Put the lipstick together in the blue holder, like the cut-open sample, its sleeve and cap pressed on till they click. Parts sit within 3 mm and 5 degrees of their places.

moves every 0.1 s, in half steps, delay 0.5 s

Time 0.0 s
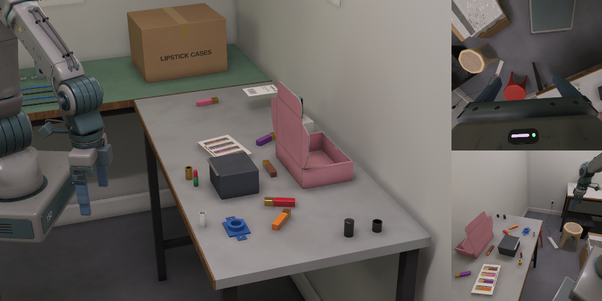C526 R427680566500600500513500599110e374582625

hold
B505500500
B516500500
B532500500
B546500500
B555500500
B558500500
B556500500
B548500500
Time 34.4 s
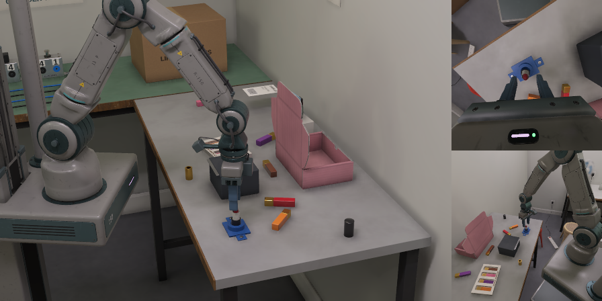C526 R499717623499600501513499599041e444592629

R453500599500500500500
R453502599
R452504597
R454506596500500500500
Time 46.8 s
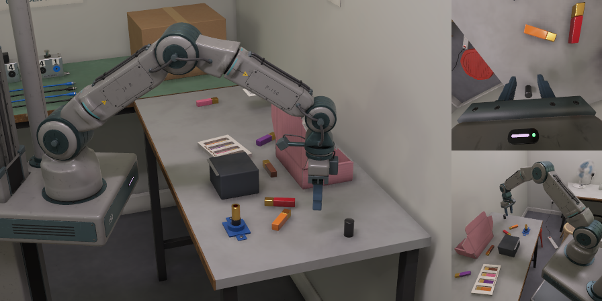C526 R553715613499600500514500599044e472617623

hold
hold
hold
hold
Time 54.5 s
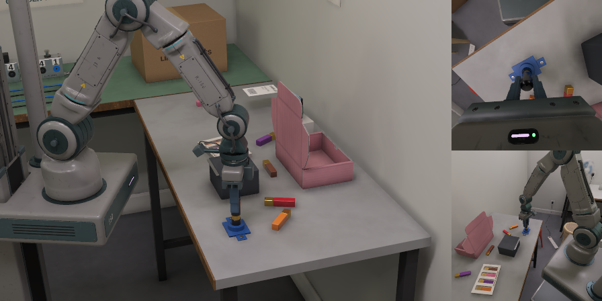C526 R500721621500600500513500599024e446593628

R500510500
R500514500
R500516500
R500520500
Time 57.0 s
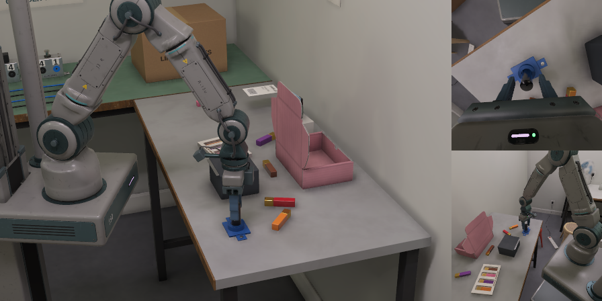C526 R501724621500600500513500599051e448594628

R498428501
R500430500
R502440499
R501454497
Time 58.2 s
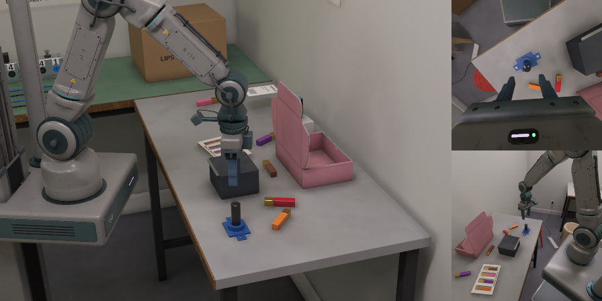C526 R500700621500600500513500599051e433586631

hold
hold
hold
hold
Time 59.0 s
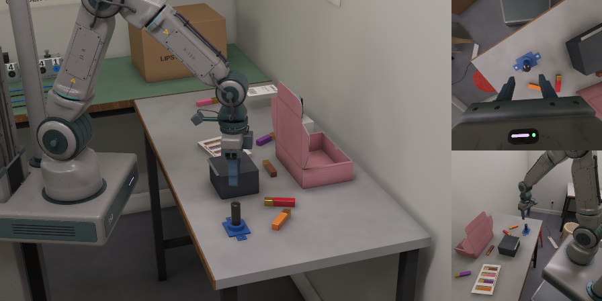C526 R500700621500600500513500599051e433586631

done
